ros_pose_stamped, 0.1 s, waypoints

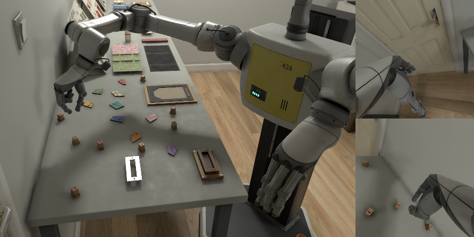R 646 -415 127, 0 0 -100, 99 -12 0, 4, tips 16 35 132, 18 63 133, 7 47 79, -11 43 70. L 551 307 264, 0 0 -100, -100 0 0, 104, tips 9 10 133, 25 -112 135, 6 -113 135, -11 -113 131. Base. Camera 1017 501 705, -57 -62 -54, -75 66 4
right_pose: {position: {x: 0.6458, y: -0.4146, z: 0.1272}, orientation: {x: -0.747, y: -0.664, z: 0.001, w: 0.002}}
right_gripper: {position: 0.0036}
right_thumb: {thumb_x: 0.0162, thumb_y: 0.0350, thumb_z: 0.1323}
right_index: {index_x: 0.0177, index_y: 0.0625, index_z: 0.1328}
right_middle: {middle_x: 0.0066, middle_y: 0.0470, middle_z: 0.0790}
right_ring: {ring_x: -0.0111, ring_y: 0.0433, ring_z: 0.0704}
left_pose: {position: {x: 0.5513, y: 0.3065, z: 0.2645}, orientation: {x: 0.707, y: -0.707, z: 0.000, w: 0.001}}
left_gripper: {position: 0.1037}
left_thumb: {thumb_x: 0.0088, thumb_y: 0.0099, thumb_z: 0.1331}
left_index: {index_x: 0.0249, index_y: -0.1125, index_z: 0.1348}
left_middle: {middle_x: 0.0065, middle_y: -0.1126, middle_z: 0.1353}
left_ring: {ring_x: -0.0114, ring_y: -0.1132, ring_z: 0.1313}
base: {forward: 0.0000, left: 0.0000, turn_left: 0.000}

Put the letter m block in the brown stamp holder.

right_pose: {position: {x: 0.6474, y: -0.4195, z: 0.1251}, orientation: {x: -0.748, y: -0.663, z: 0.000, w: -0.001}}
right_gripper: {position: 0.0146}
right_thumb: {thumb_x: 0.0145, thumb_y: 0.0280, thumb_z: 0.1343}
right_index: {index_x: 0.0163, index_y: 0.0727, index_z: 0.1353}
right_middle: {middle_x: 0.0068, middle_y: 0.0470, middle_z: 0.0807}
right_ring: {ring_x: -0.0112, ring_y: 0.0433, ring_z: 0.0715}
left_pose: {position: {x: 0.5511, y: 0.3067, z: 0.2646}, orientation: {x: 0.707, y: -0.707, z: 0.000, w: 0.001}}
base: {forward: -0.0004, left: 0.0003, turn_left: 0.000}
